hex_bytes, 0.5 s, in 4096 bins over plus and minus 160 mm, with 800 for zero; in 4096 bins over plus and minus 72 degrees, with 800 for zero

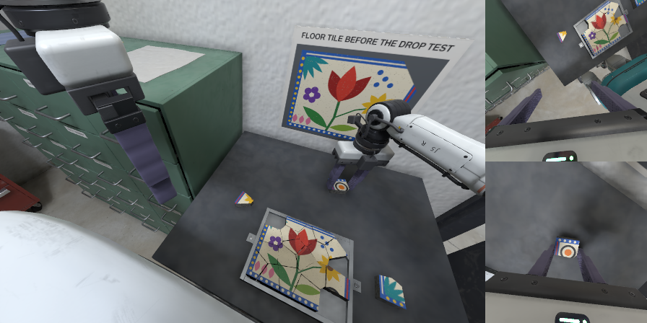R 320 470 345, 0 100 0, 100 0 -6, 57. L -144 192 183, 0 100 0, 63 0 -77, 128. Base. Camera 500, 0 72 69, 100 0 0

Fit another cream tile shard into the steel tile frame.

6DF7956217FD80168BA0F800800800800800800000800800800
